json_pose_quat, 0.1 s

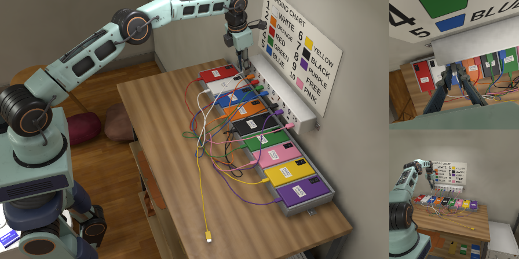R 740 239 184, 21 2 -98, 10 -100 0, 15. Base. Camera 240 -873 1087, 19 68 -71, 96 -28 -1
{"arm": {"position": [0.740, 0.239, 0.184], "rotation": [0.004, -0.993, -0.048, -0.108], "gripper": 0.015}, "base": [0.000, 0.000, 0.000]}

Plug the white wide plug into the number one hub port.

{"arm": {"position": [0.749, 0.239, 0.183], "rotation": [0.005, -0.992, -0.049, -0.118], "gripper": 0.000}}
